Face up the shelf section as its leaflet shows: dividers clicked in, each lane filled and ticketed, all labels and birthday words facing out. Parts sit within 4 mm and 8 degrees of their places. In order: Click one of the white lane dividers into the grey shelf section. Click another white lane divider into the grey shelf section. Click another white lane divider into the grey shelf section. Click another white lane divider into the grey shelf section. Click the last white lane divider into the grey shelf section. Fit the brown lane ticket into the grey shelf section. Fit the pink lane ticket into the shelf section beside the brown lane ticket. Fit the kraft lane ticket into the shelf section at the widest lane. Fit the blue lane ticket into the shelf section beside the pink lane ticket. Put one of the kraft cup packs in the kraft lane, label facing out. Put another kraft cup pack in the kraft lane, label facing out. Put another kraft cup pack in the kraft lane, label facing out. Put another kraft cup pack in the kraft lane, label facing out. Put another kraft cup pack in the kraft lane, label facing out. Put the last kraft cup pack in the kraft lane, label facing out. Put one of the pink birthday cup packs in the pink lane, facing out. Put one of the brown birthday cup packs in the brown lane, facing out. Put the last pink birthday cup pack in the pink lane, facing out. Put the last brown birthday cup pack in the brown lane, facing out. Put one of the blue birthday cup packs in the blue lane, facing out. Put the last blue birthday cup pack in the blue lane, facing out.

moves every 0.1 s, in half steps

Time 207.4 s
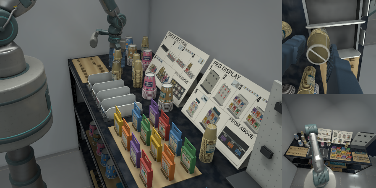C531 R465655584488599500401488498047e430515543

R501420502
R513414513500498500505
R533432533500496500500
R558460559498496500500
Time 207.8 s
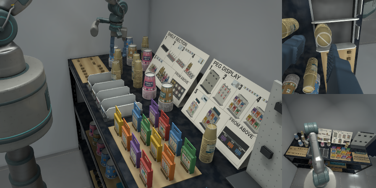C531 R468640587488599500401488497052e427508540

R579484581498494500500
R586504588500492500500
R583518584500492498500
R566528567500494498500
